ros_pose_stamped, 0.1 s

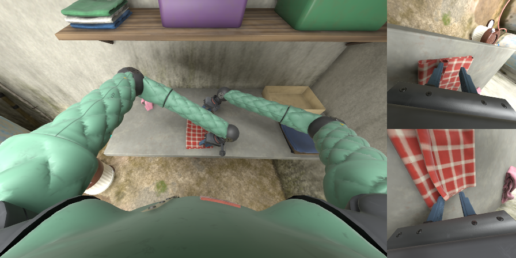R 781 -75 862, 7 56 -82, -1 83 56, 37. L 508 -67 864, 14 56 -82, -4 83 56, 39. Base. Head 0 55. Camera 138 -5 1570, 57 0 -82, 0 -100 0
right_pose: {position: {x: 0.7810, y: -0.0750, z: 0.8622}, orientation: {x: 0.004, y: 0.955, z: 0.295, w: 0.035}}
right_gripper: {position: 0.0367}
left_pose: {position: {x: 0.5080, y: -0.0668, z: 0.8638}, orientation: {x: -0.001, y: 0.953, z: 0.293, w: 0.071}}
left_gripper: {position: 0.0386}
base: {forward: 0.0000, left: 0.0000, turn_left: 0.000}
head: {pan: 0.000, tilt: 0.960}

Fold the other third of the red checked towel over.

right_pose: {position: {x: 0.7772, y: -0.0699, z: 0.8763}, orientation: {x: 0.004, y: 0.970, z: 0.241, w: 0.026}}
right_gripper: {position: 0.0187}
left_pose: {position: {x: 0.5128, y: -0.0647, z: 0.8771}, orientation: {x: 0.001, y: 0.967, z: 0.242, w: 0.082}}
left_gripper: {position: 0.0186}
head: {pan: 0.003, tilt: 0.959}
